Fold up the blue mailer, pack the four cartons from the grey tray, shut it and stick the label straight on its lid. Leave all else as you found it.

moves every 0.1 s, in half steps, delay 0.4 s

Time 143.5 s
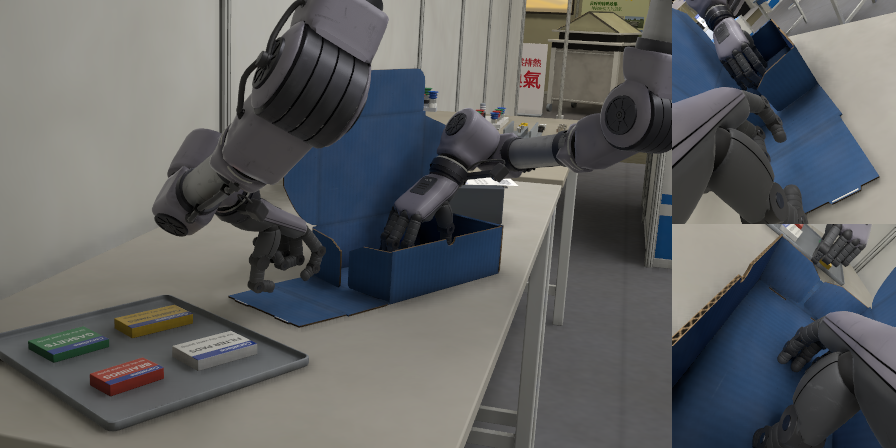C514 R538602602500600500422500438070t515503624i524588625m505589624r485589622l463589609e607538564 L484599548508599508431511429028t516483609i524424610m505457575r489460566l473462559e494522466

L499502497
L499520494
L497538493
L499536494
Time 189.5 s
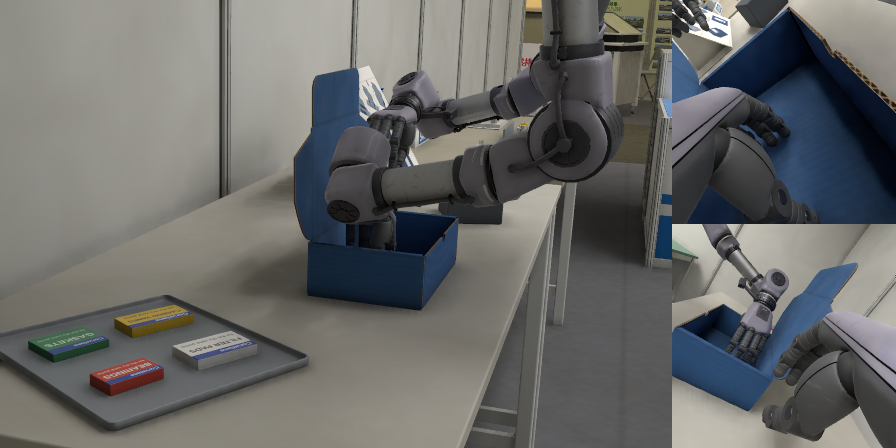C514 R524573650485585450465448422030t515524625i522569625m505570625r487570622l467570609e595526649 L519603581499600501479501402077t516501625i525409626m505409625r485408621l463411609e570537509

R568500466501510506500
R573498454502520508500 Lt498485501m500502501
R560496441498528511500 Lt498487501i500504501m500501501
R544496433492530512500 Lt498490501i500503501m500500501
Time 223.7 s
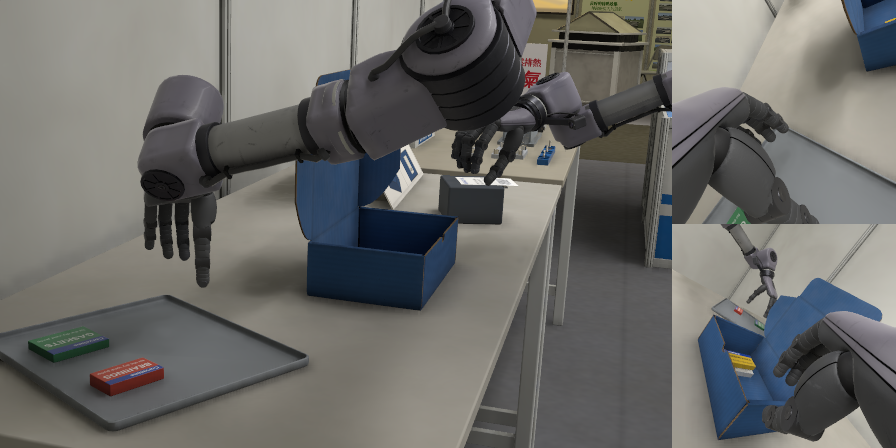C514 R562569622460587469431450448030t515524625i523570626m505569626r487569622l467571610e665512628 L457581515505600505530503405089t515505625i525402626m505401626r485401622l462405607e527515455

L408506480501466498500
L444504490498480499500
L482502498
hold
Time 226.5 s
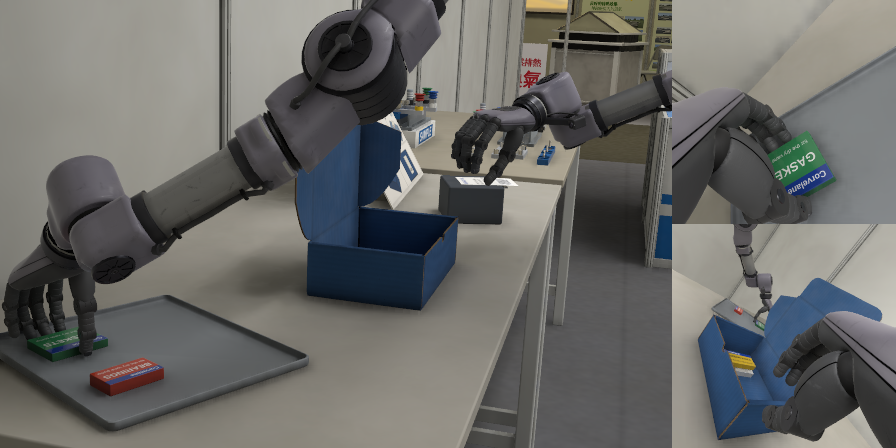C514 R562569622460587469431450448030t515524625i523570626m505569626r487569622l467571610e665512628 L423602506505600508573501431057t515489625i524416626m505418625r486417622l465419609e505518481

Lt500497500i500501500m500501500r500501500l500499500
Lt500488499i500504499m500504499r500501500
Lt501480498i499508499m500506499r500502500
Lt501478497i499511498r500503500
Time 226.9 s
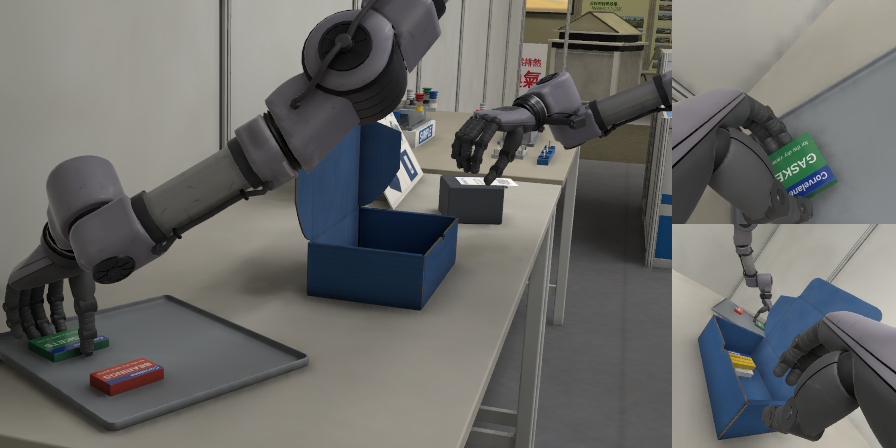C514 R562569622460587469431450448030t515524625i523570626m505569626r487569622l467571610e665512628 L423602506505600508573501431057t515491625i523420626m505418626r486421622l466425609e505518481

Lt502479497i499513498m500507499l500501500
Li499514498l501502500
L500498500r500504499
L500492500t501479497
L498468499
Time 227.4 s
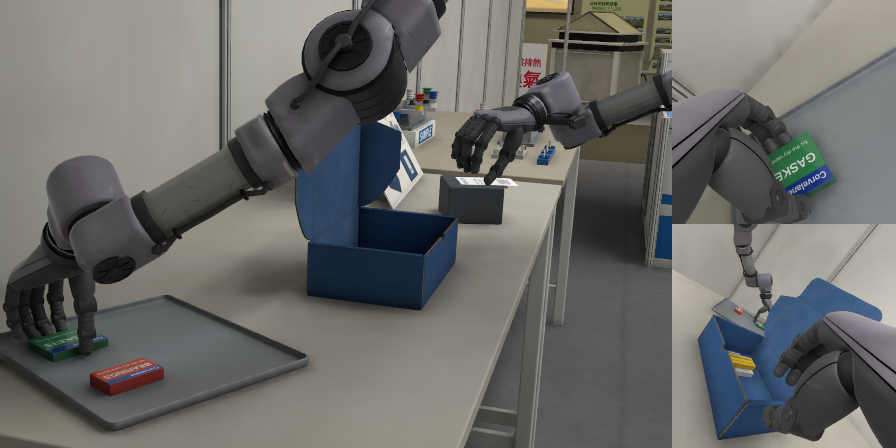C514 R562569622460587469431450448030t515524625i523570626m505569626r487569622l467571610e665512628 L423602506505600508573501431053t515488624i523420626m505420625r486420622l466424609e505518481

L499434497
L501434498
L502466501
hold
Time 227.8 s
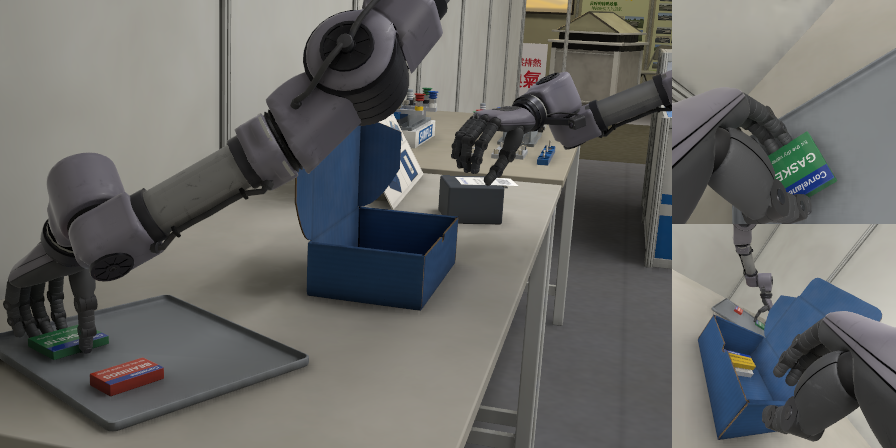C514 R562569622460587469431450448030t515524625i523570626m505569626r487569622l467571610e665512628 L423601506505600508573501431052t515488624i523421625m505421625r486421622l466426609e506518481

hold
hold
L539492509500516500500
L582482520501530503500
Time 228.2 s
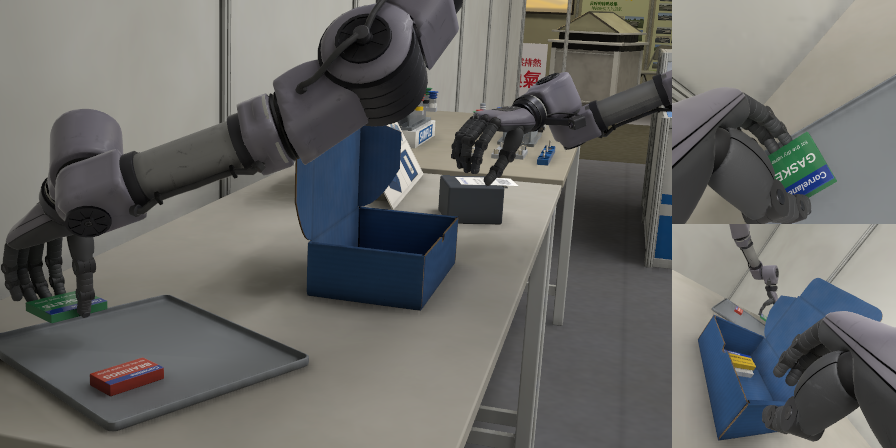C514 R562569622460587469431450448030t515524625i523570626m505569626r487569622l467571610e665512628 L423590506505600507573501431052t515488624i523421625m505421625r486421621l466426609e510517472

L603480525499536504500
L599480524499538502500
L597480528499540502500
L598480526501538503500
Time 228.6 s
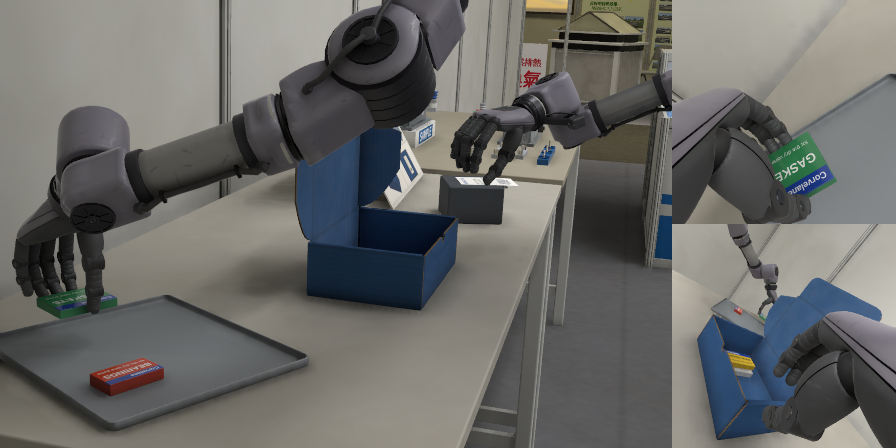C514 R562568622460586469431450448030t515524625i523570626m505569626r487569622l467571610e665512628 L429588508505600507567501426052t515488624i523421625m505421625r486421621l466426609e512517471

L601480525501538503500
L601480525501538503500
L600478527500538500500
L598480526500538500500
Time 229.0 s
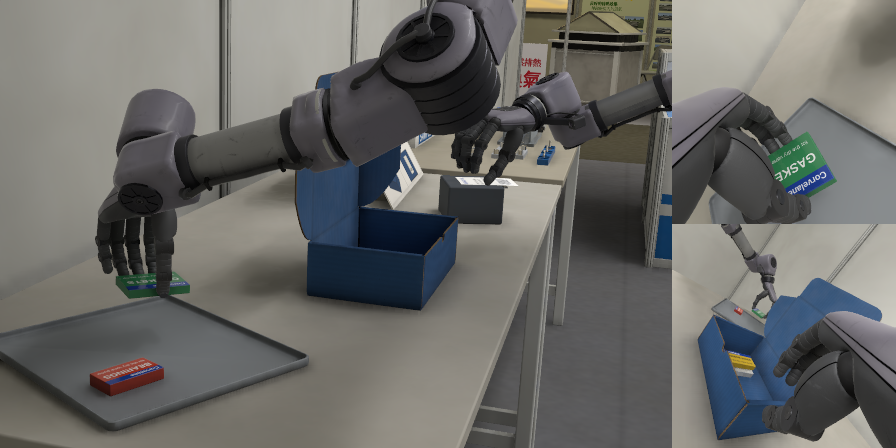C514 R562569622460586469431450448030t515524625i523570626m505569626r487569622l467571610e665512628 L450584513504600504544502410052t515488624i523421625m505421625r486421621l466426609e525516459

L598480526501538503500
L598480526501538503500
L601478528499538502500t503479497i499512498
L599480531499536502500
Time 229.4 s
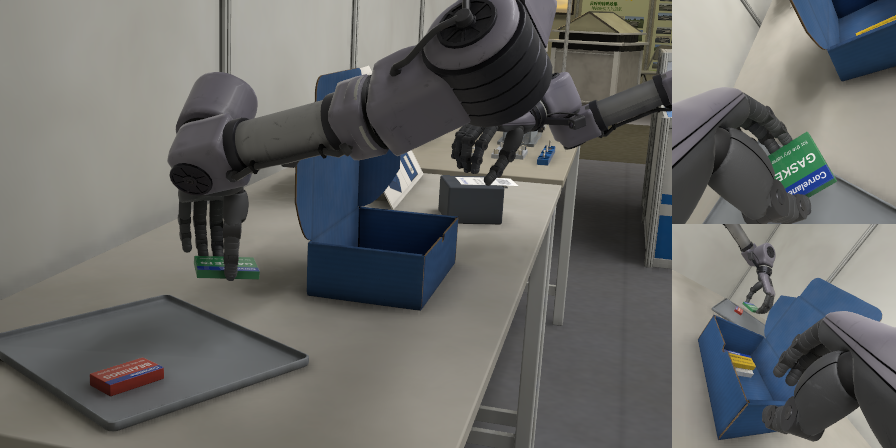C514 R562569622460587469431450448030t515524625i523570626m505569626r487569622l467571610e665512628 L472580519502600503517502401052t515488624i523421625m505421625r486421621l466426609e534513451

L591484548500532500500
L580486564500526500500
L563490587500516500500
L545494599
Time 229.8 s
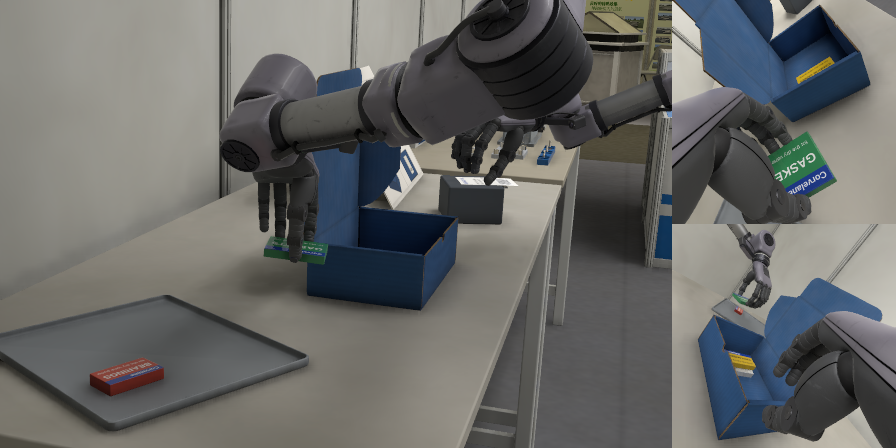C514 R562569622460587469431450448030t515524625i523570626m505569626r487569622l467571610e665512628 L491576524500600502492502400052t515488624i523421625m505421625r486421621l466426609e541511446

L536496605t500478497
L534496606
L533496603
L532502600
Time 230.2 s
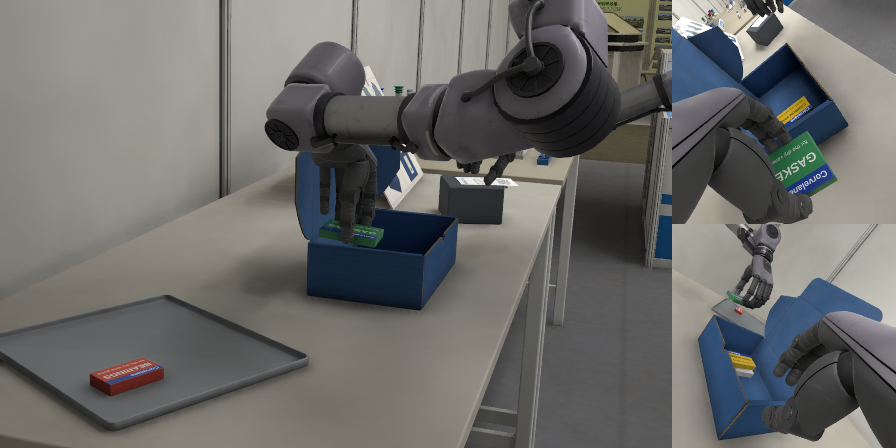C514 R562569622460587469431450448030t515524625i523570626m505569626r487569622l467571610e665512628 L508573537499600501473501404052t516488624i523421625m505421625r486422621l466426609e551521456

L529520595499500497500
L522542579500500493500
L511568548499500490500
L501588517498500489500
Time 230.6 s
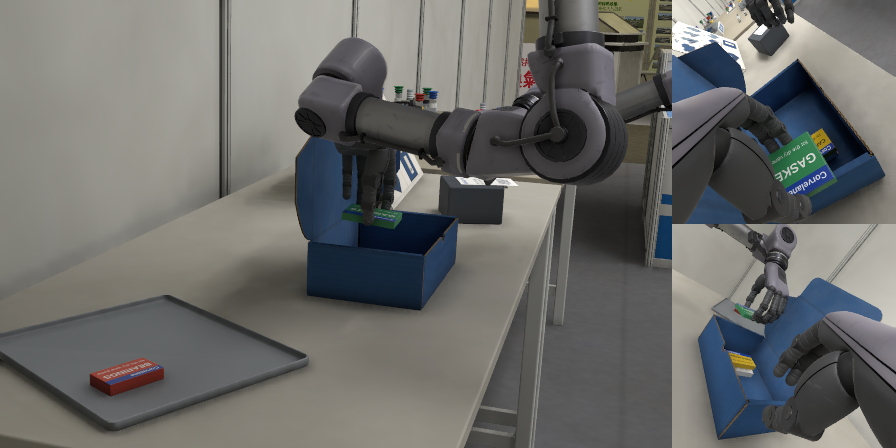C514 R562569622460587470431450448030t515524625i523570626m505569626r487569622l467571610e665512628 L516573563499600501473501404052t515488624i523421625m505421625r486421621l466426609e563534484

L497580501498500492500
L498558499
L500532500
hold
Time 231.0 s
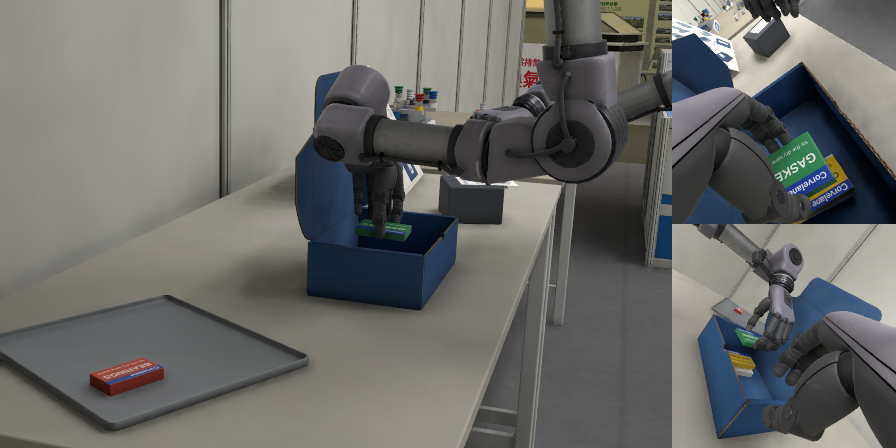C514 R562569622460587470431450448030t515524625i523570626m505569626r487569622l467571610e665512628 L521584578506600500473501404052t515488624i523421625m505421625r486421621l466426609e570537506

hold
hold
Lt502484498i499509499m500504499r500502500
Lt500494500i500503500m500501500r500501500
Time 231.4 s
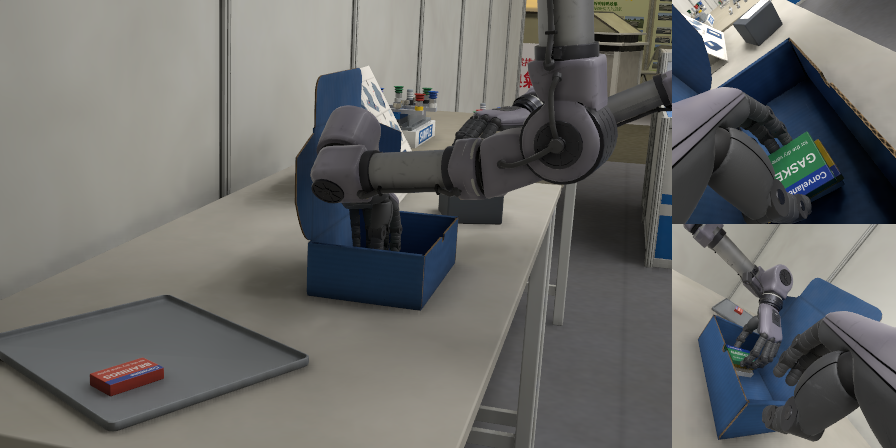C514 R562569622460587469431450448030t515524625i523570626m505569626r487569622l467571610e665512628 L520595578508600499473501404052t515488624i523421625m505421625r486421621l466426609e567537507

Lt500501500i500499500m500499500r500499500
Ll500499500
Li500499500m500499500r500499500l500498500
Lt500501500i500499500m500499500r500499500
Lt500502500i500497500m500497500r500497500l499496500
Lt500506500i501493500m500493500r499493500l499494500
Lt500508500i501490500m500490500r499490500l497486500
Li501491500m500491500r499490500l497487499
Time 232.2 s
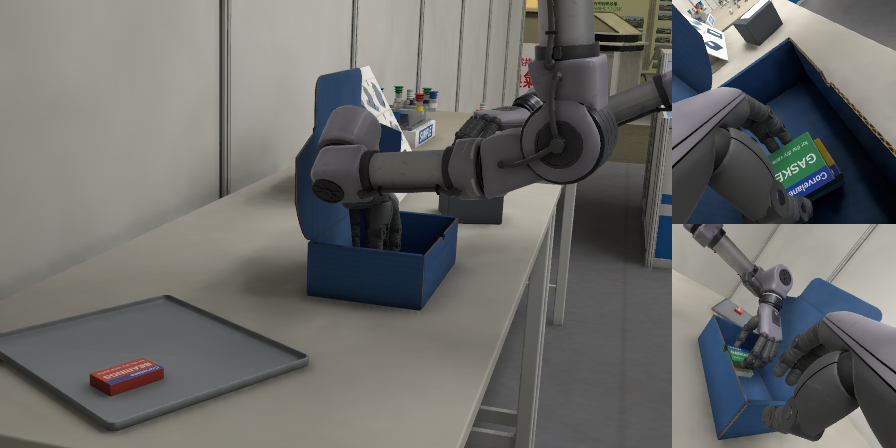C514 R562569622460587469431450448030t515524625i523570626m505569626r487569622l467571610e665512628 L520595577508600499473501404056t515491624i524419625m505419625r486420621l466425609e567537506

Lt500503500
Ll499497499
hold
hold
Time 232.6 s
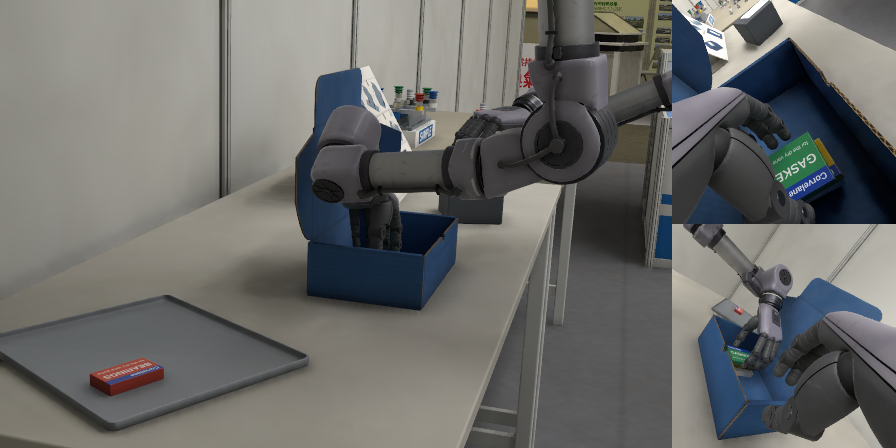C514 R562569622460587469431450448030t515524625i523570626m505569626r487569622l467571610e665512628 L520595577508600499473501404071t515497624i524411626m505411625r486412622l464414610e567537506

L500492500
L499454497500500507500
L499420490503500514500
L492426461504500512500
L478452431503500507500
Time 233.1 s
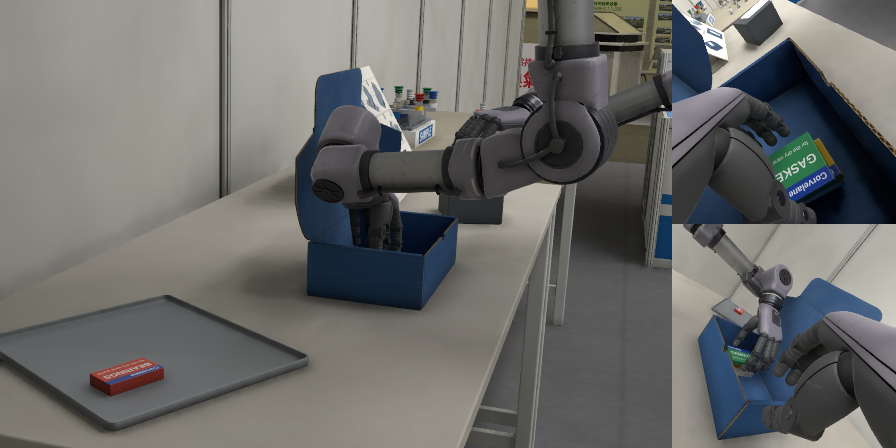C514 R562569622460587469431450448030t515524625i523570626m505569626r487569622l467571610e665512628 L520595577508600499473501404076t515499624i525408625m505408625r485407621l463408608e567537506

L469476408
L466492402
L468500400
L466500402
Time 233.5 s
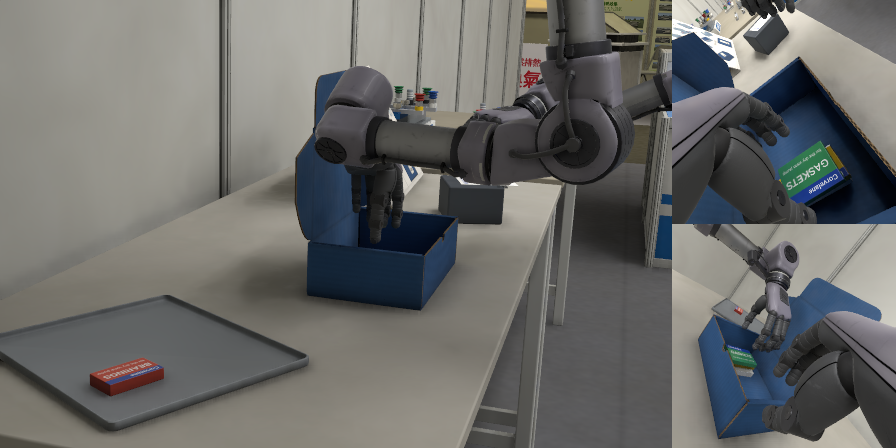C514 R562569622460587469431450448030t515524625i523570626m505569626r487569622l467571610e665512628 L519582574501600501473501404076t515499624i525408625m505408625r485407621l463408608e570537502

L465500400
L462502401500498500500
L454504406498492499500
L446504414498484499500
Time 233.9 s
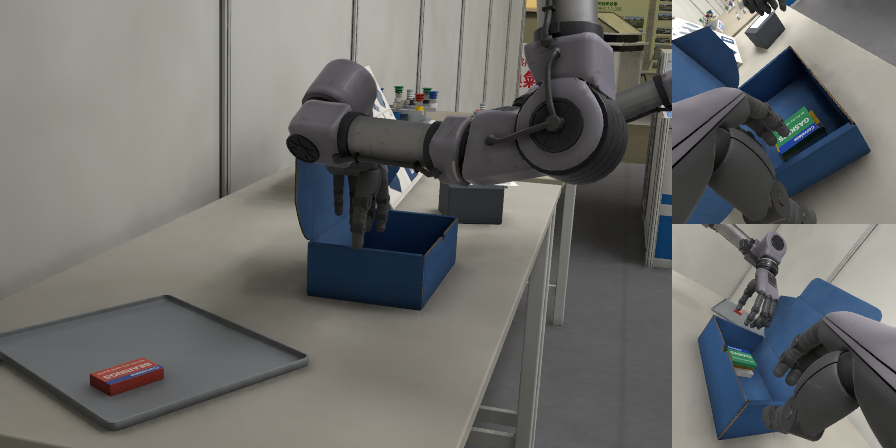C514 R562569622460586469431450448030t515524625i523570626m505569626r487569622l467571610e665512628 L513578553500600502473501404076t515499624i525408625m505408625r485407621l463408608e560532476

L433504423501474498500
L430506432501468498500
L429508441499466497500
L426508445499464497500
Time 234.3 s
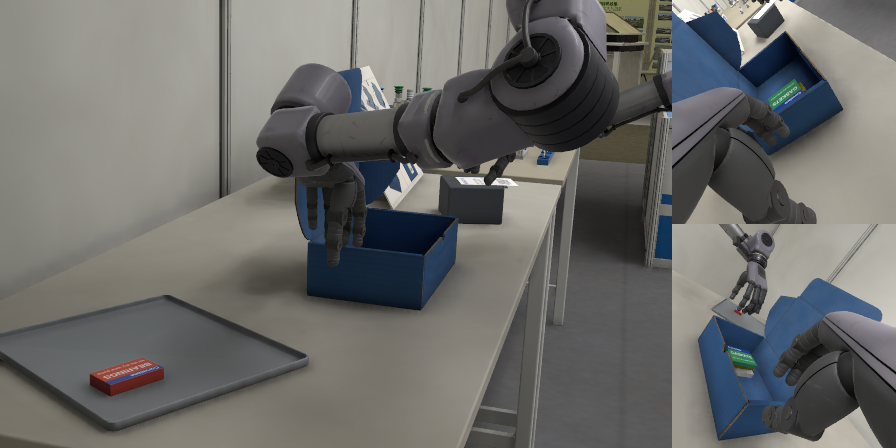C514 R562569622460586469431450448030t515524625i523570626m505569626r487569622l467571610e665512628 L503579530500600502477502403076t515499624i525408625m505408625r485407621l463408608e549519454

L427506447499464497500
L426506445499464497500
L426508445501464498500
L425508446501464498500
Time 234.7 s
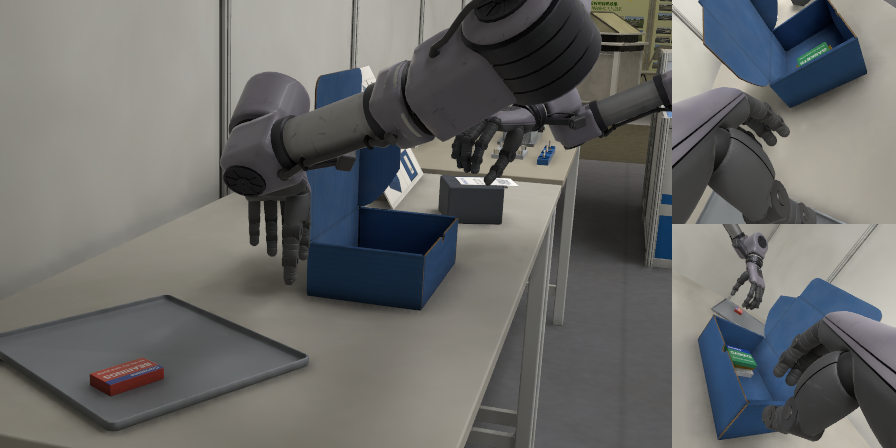C514 R562569622460586469431450448030t515524625i523570626m505569626r487569622l467571610e665512628 L489579517502600502498503400076t515499624i525408625m505408625r485407621l463408608e541507443

L427508447499464497500
L427506447499464497500
L427506447499466497500
L427508447499466497500
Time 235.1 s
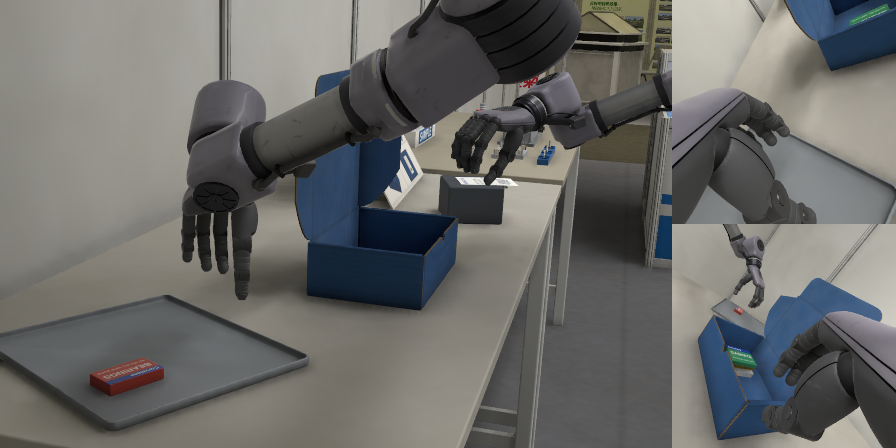C514 R562569622460586469431450448030t515524625i523570626m505569626r487569622l467571610e665512628 L471581503504600504528503404076t515499624i525408625m505408625r485407621l463408608e536503441

L427508447501464498500
L435506453499466497500
L461506472498480499500
L485504490
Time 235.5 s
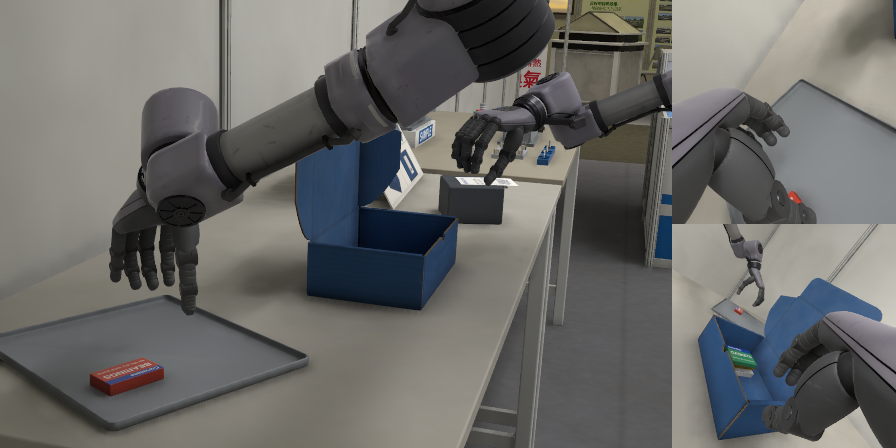C514 R562569622460587469431450448030t515524625i523570626m505569626r487569622l467571610e665512628 L455582491506600506552502415076t515499624i525408625m505408625r485407621l463408608e531503442

L502504501500498500500
hold
hold
hold
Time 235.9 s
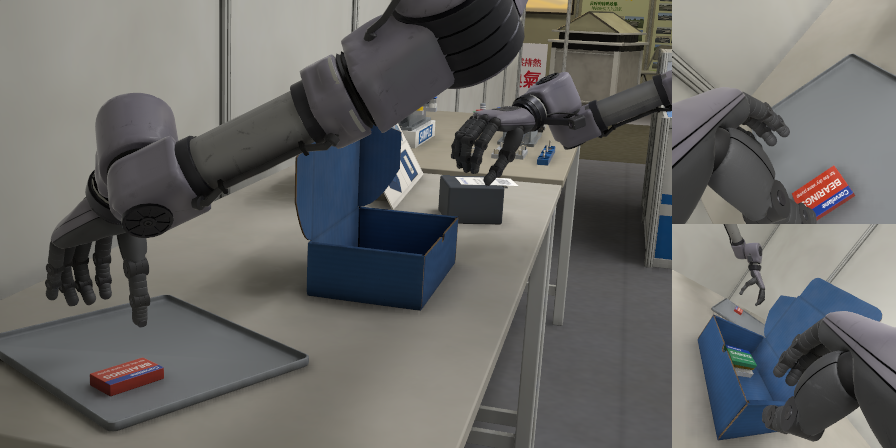C514 R562569622460586469431450448030t515524625i523570626m505569626r487569622l467571610e665512628 L443583483506600507568501427076t515499624i525408625m505408625r485407621l463408608e526505446

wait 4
L506532499500496500500t500497500i500503500m500504500r500504500l501503501
L508564498500492500500t500493500i499507500m500505500r500505500l501504501
L509570501500492500500t500490500i500505500m500505500r501505500l501504501
L506562499499494502500t500496500i500505500m500505500r500505500l501504500
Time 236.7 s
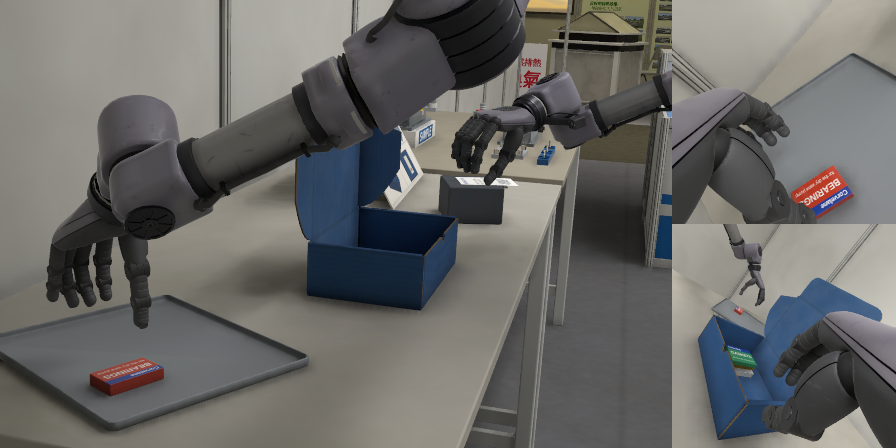C514 R562569622460587469431450448030t515524625i523570626m505569626r487569622l467571610e665512628 L444583483506600507568501427076t515499624i525408625m505408625r485407621l463408608e526505446

L503550499499496502500t500496500i500505500m500505500r500505500l501505500
L502540501i500502500m500501500r500504500
L500520500t501490500i500505500m500502500r500503500
L498506499t500499500i500501500
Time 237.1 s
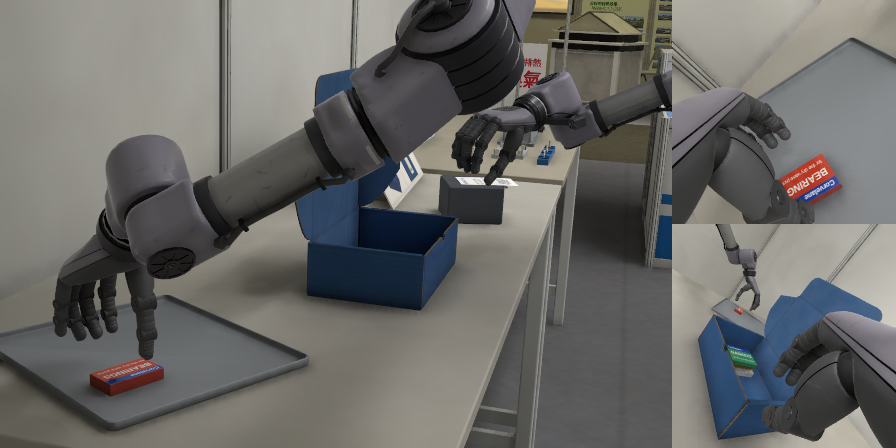C514 R562569622460587469431450448030t515524625i523570626m505569626r487569622l467571610e665512628 L445592483506599508571501430068t515495624i524412625m505412625r485411621l463412609e528512452

Lt500495500i500504500m500502500
Lt500489499i500506500m500505500
Lt500486498i499508499m500506499r501507500l501506500
Lt501481497i499510499m500507499r501508500l502507500
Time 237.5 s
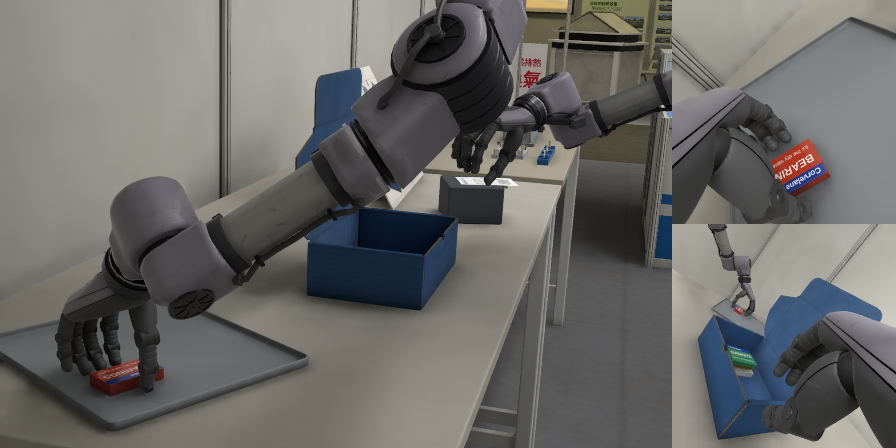C514 R562569622460587469431450448030t515524625i523570626m505569626r487569622l467571610e665512628 L445602483505600508573502431058t515489625i524417625m505416625r486417621l464417609e527516458

Lt501484496i499510498m500509499r501509500l502509500
Lt501486497i499511498m500508500r501507500l501507500
Lt501486497i499512498r500502500l501505500
L503496499r500503499l501503500
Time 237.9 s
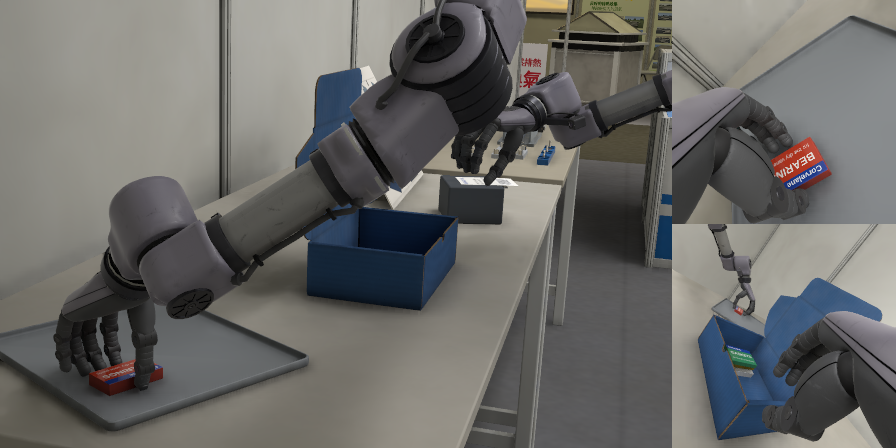C514 R562569622460587469431450448030t515524625i523570626m505569626r487569622l467571610e665512628 L445602483505600508573501431043t515480624i523424625m505420625r486419621l465418609e527516458

L503486499t501484496l501503500
L499452497
L497424498
L499442497
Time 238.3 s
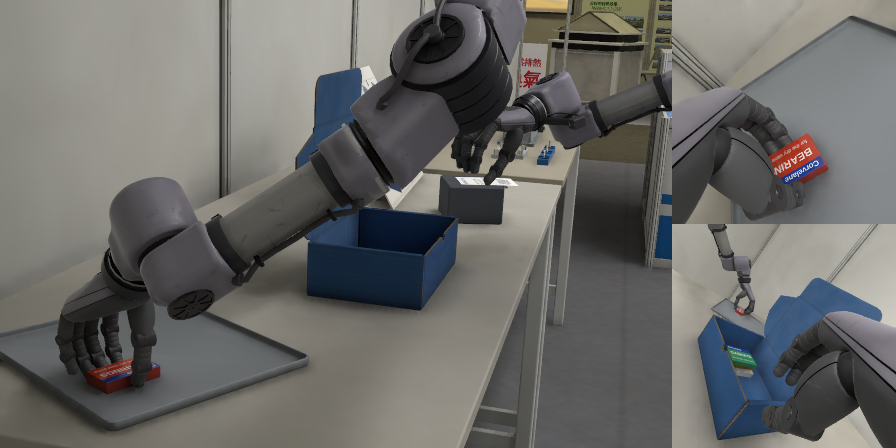C514 R562569622460587469431450448030t515524625i523570626m505569626r487569622l467571610e665512628 L445602483505600508573502431035t515476623i523426625m505425624r487425622l467428609e527517458

hold
hold
hold
L528490523500516500500
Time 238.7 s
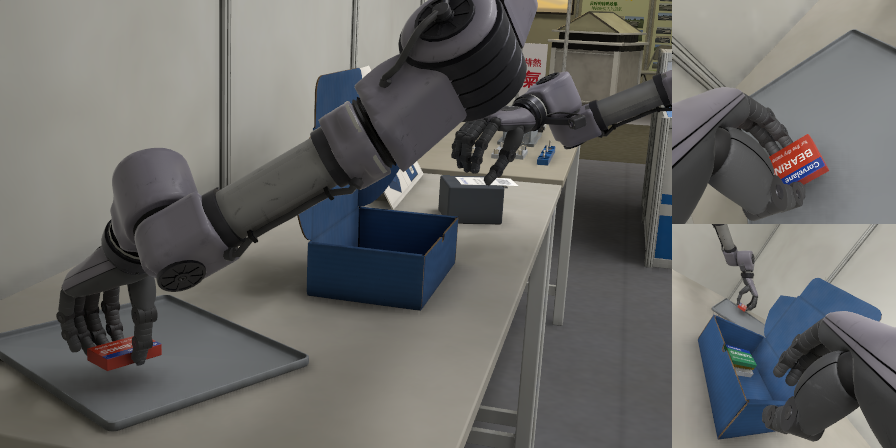C514 R562568622460586469431450448030t515524625i523570626m505569626r487569622l467571610e665512628 L445593482505600507573501431035t515476624i523427625m505426625r487425621l467431609e529511450

L559482546499532502500
L571480552499536504500
L571478552499536504500
L569478552501536503500
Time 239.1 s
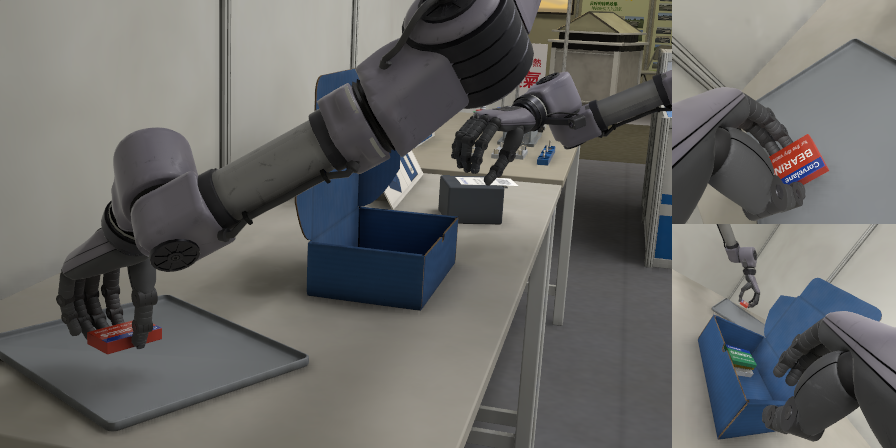C514 R562569622460587469431450448030t515524625i523570626m505569626r487569622l467571610e665512628 L446591483505600507573501431035t515476624i523427625m505426625r487425621l467431609e529509449

L568480554501536503500
L570480553499538502500
L571478552499538502500
L570478553501538503500t503483496r500501500
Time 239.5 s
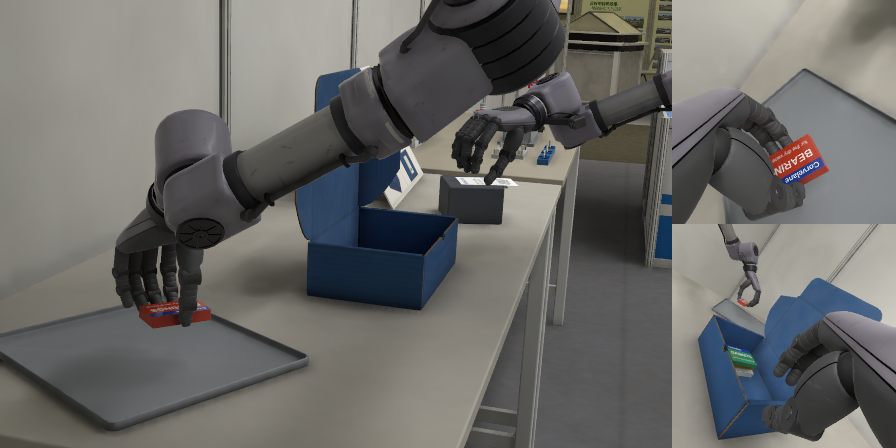C514 R562569622460587469431450448030t515524625i523570626m505569626r487569622l467571610e665512628 L460586493504600505553502415035t515476624i523427625m505426625r487425621l467431609e534505443

L572478554501538503500
L572480554499536502500
L569480552499536502500
L569478555501538503500
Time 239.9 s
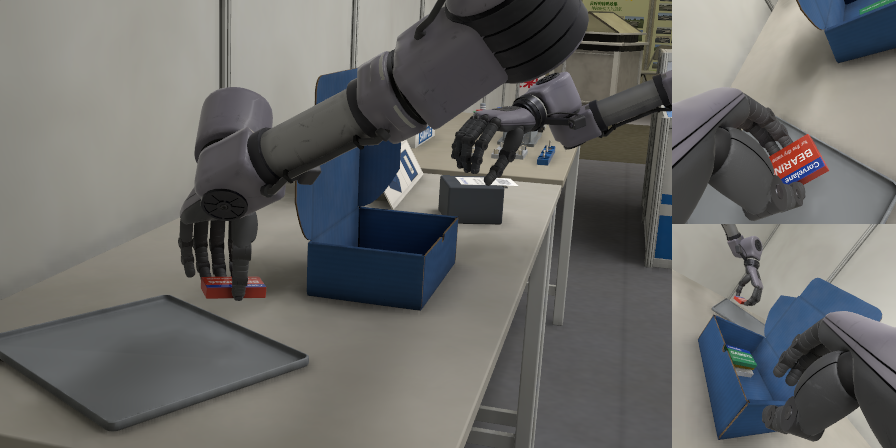C514 R562569622460587469431450448030t515524625i523570626m505569626r487569622l467571610e665512628 L473582503503600503531502405035t515476624i523427625m505426625r487425621l467431609e537502440

L569478559501536503500
L568480568499532502500
L564484580500526500500
L552490592500516500500
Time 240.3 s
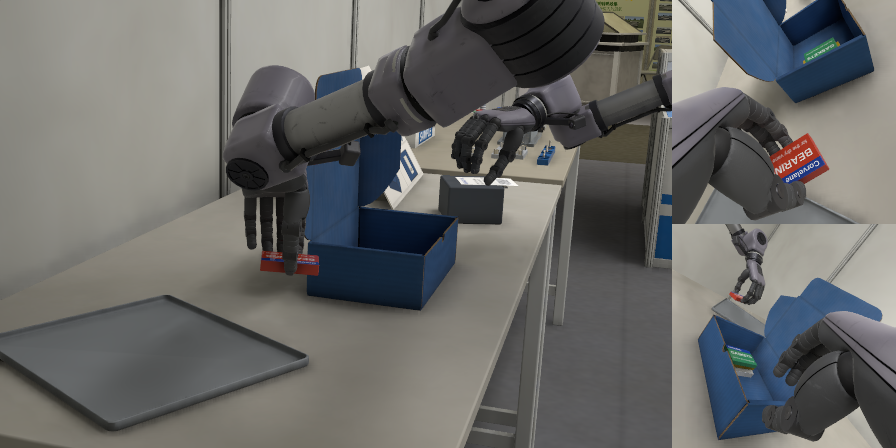C514 R562569622460587469431450448030t515524625i523570626m505569626r487569622l467571610e665512628 L490577516501600502500502400035t516476624i523426625m505426625r487425622l467431609e541504441

L542494600500508500500
L536494605
L534496606
L533496603t501484496r500502500
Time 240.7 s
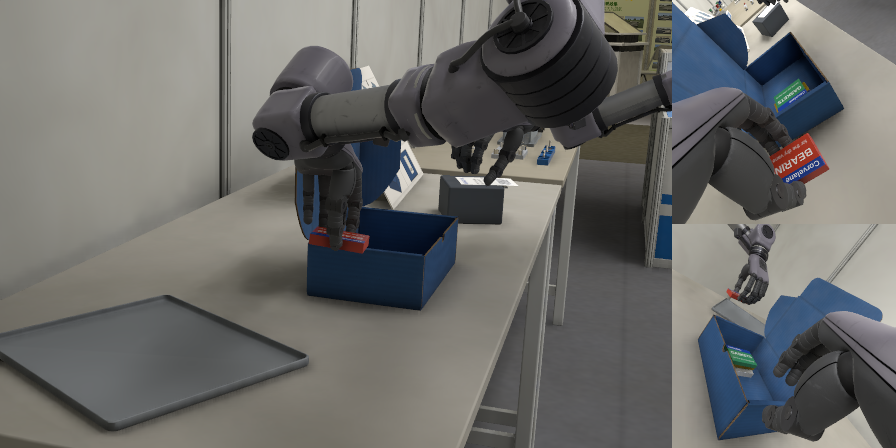C514 R562569622460587469431450448030t515524625i523570626m505569626r487569622l467571610e665512628 L505573531499600501476501403035t516476624i523426625m505426625r487425622l467431609e547515449

L531498599
L529508598499500497500
L526524589499500494500
L515554558499500490500
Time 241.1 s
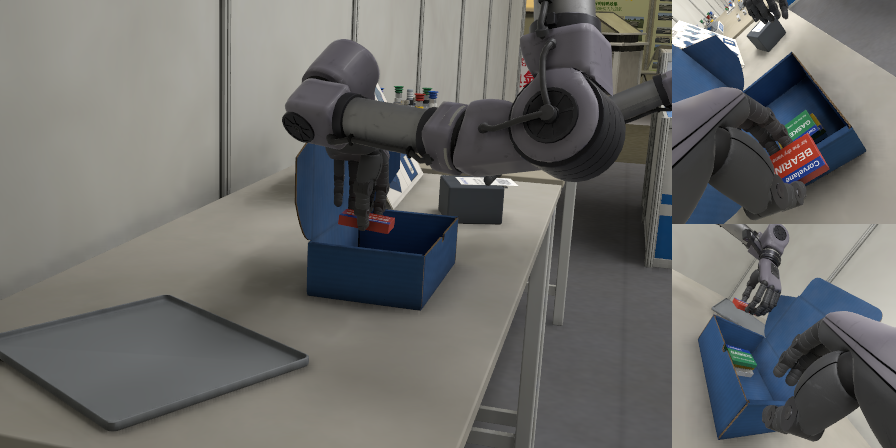C514 R562569622460587470431450448030t515524625i523570626m505569626r487569622l467571610e665512628 L513573553499600501473501404035t516476624i523426625m505426625r487425622l467431609e559532475

L502580525499500487500
L496578502498500492500
L497556498499500497500
L500528500
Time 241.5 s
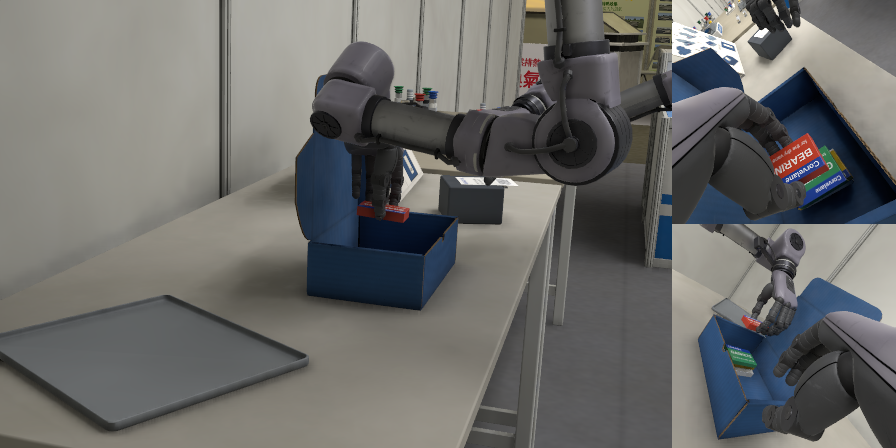C514 R562569622460587470431450448030t515524625i523570626m505569626r487569622l467571610e665512628 L520575574501600500473500404035t516476624i523426625m505426625r487425622l467431609e570537503

L500508500
hold
hold
hold
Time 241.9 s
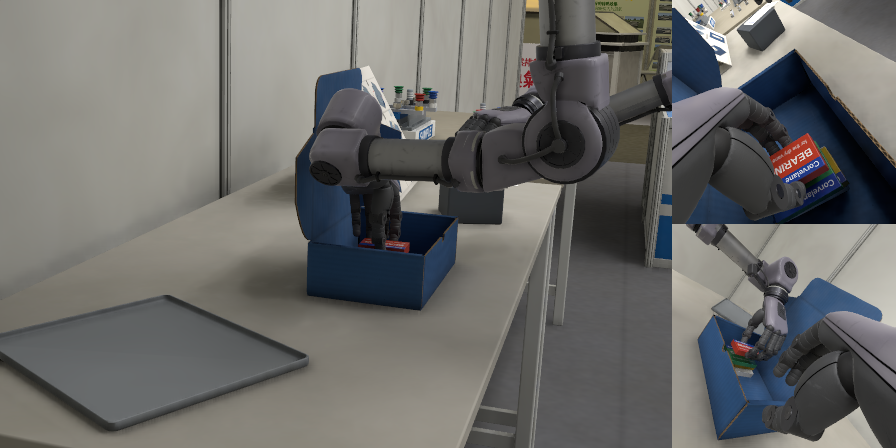C514 R562569622460587469431450448030t515524625i523570626m505569626r487569622l467571610e665512628 L520590578508600499473501404035t516476624i523426625m505426625r487425622l467431609e568537507

L500500500
Rt500497500i500502500m500503500r500503500l500502500 Lt500492498i500505499m500502499r500501500
Rt500494500i501506500m500506500r499506500l499506500 Lt501500500i500501500m500501500r500501500
Rt500491500i501509500m500509500r499509500l498509500 Lt500501500i500499500m500499500r500499500l500499500
Rt500489500i501511500m500511500r499511500l498510500
Rt500488500i501511500m500511500r499511500l498509500 Lt499500500i500499500m500498500r500498500l500498500
Rt500488500i501511500m500511500r499511500l498509499 Lt500501500i500499500m500498500r500498500l500498500
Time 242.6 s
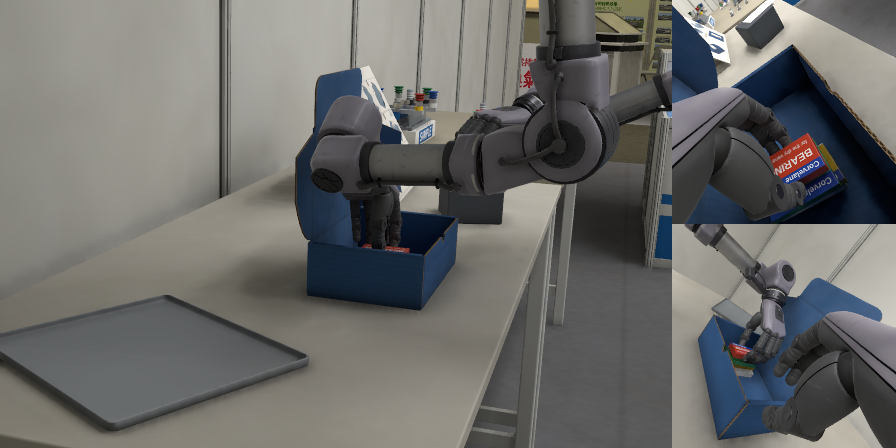C514 R562569622460587469431450448031t515524625i523570626m505570626r487570622l467571610e665512628 L520592578508600499473501404035t516476624i523426625m505426625r487425622l467431609e568537507

Rt500489500i501510500m500510500r499511500l498509499 Lt500505500i500495500m500495500r500495500l499495500
Lt500510500i501492500m500492500r499492500l498490500
Rl499504499 Lt500510500m500494500r499494500l498488500
Li500497500m500497500
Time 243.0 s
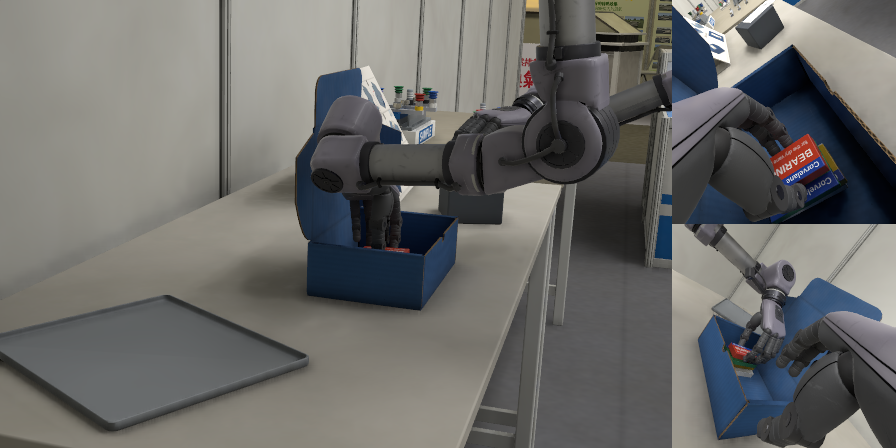C514 R562569622460587469431450448058t515510625i524584626m505584626r486584622l464584610e665512628 L520592578508600499473501404039t515478624i523424625m505424625r487424622l467430609e568537507

Li500499500
hold
hold
hold
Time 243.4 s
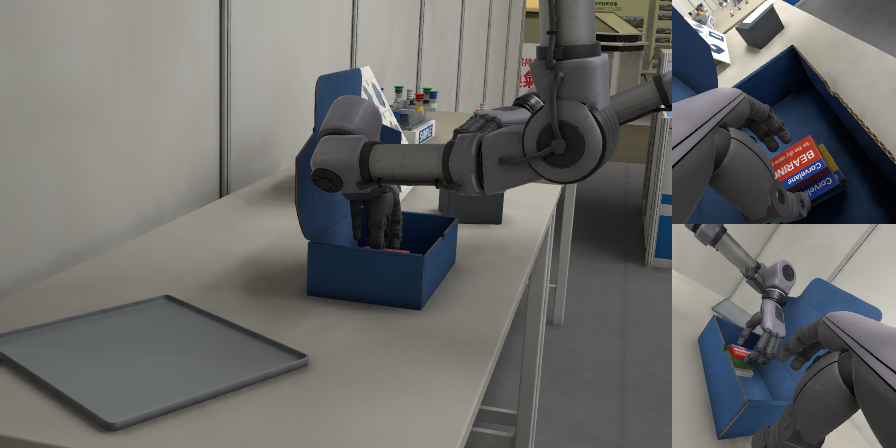C514 R562569622460587469431450448075t515501625i525592626m505592626r485593622l463591609e665512628 L520592578508600499473501404056t515488624i524417625m505417625r486417622l465419609e568537507

L501480498501500503500
L502446497502500508500
R489504488504502493500 L499432483502500511500
R466508464511506483500 L492442461503500509500
R449512447515508477500 L484460437501500506500
R442512446516508475500 L478478424501500503500
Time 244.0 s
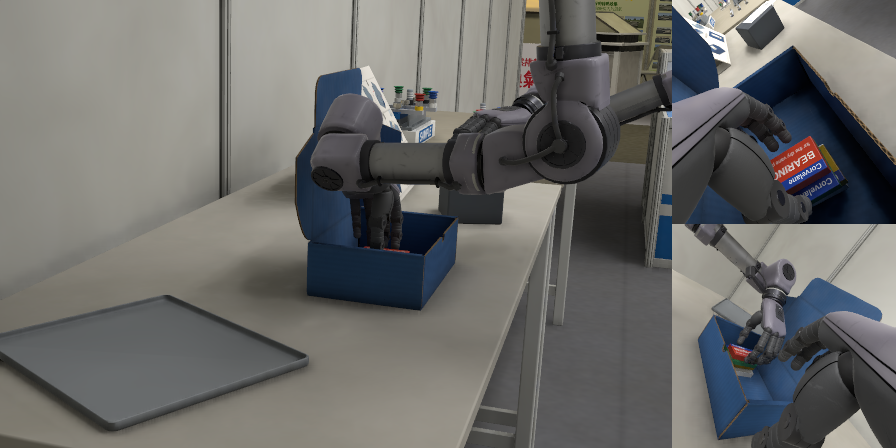C514 R562569622460587469431450448076t515501625i525592626m505592626r485593622l462592608e665512628 L520590577507600499473501404058t515489624i524417625m505417625r486417622l464417609e568537506

R445512449516508475500 L479490422
R446514448516508475500 L479492419
R444514447516508475500 L483492434
R446514448516508475500 L491496470
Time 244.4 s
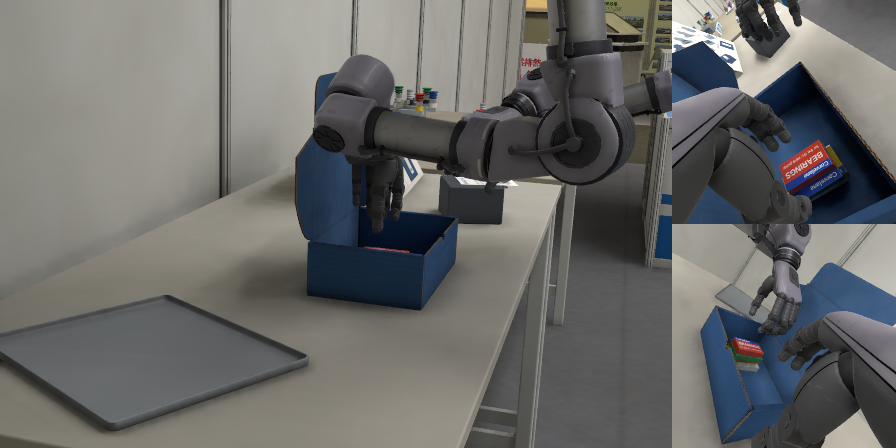C514 R556571615469592477424462447076t515501625i525592626m505592626r485593622l462592608e661518622 L519577570500600501473501404058t515489624i524417625m505417625r486417622l464417609e569536497

R461510465513506480500
R481504485507504490500 L501502503
R497500498
hold
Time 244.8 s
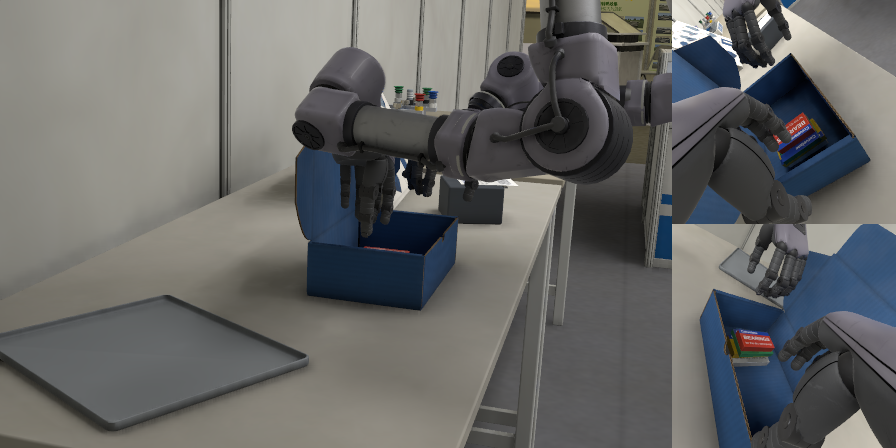C514 R544574604486599491416484449076t515501625i525592626m505592626r485593622l462592608e646529603 L515575553499600501473501404058t515489624i524417625m505417625r486417622l464417609e561532475

hold
hold
R472534506502498497500 L488498463513502494500t500497500i500502500m500501500r500502500l500502500
R448570509505498492500 L473494428527504491500t500494500i499505500m500505500r500505500l501505500
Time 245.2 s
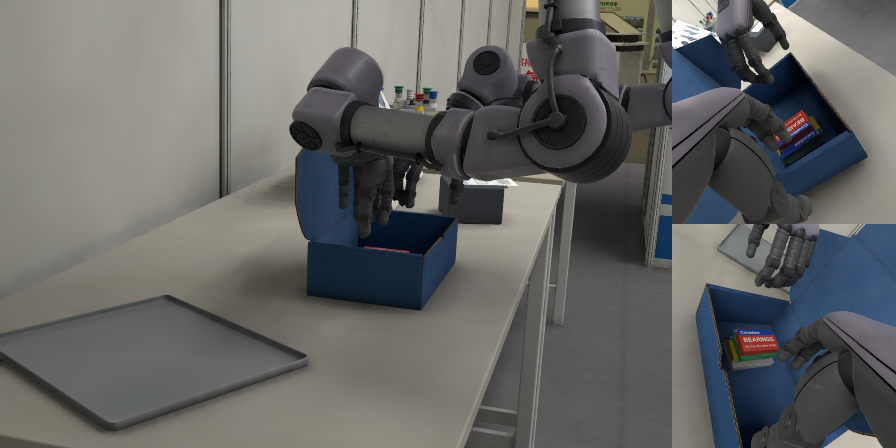C514 R539576599496600498413495451076t515501625i525592626m505592626r485593622l462592608e636532591 L514575553499600501473501404058t515489624i524417625m505417625r486417622l464417609e560531475

R451588502 L462492405533502490500t500491500i499509500m500508500r501508500l502508500
R477594502502500497500 L463494414533502490500t500489500i499511500m500511500r501510500l502510500
R501586506 L462500437531500489500t499500500i500501500m500501500r500505500l501504500
R501570503 L446502458531496489500t500490499i500504500m500502500r500505500l501504500
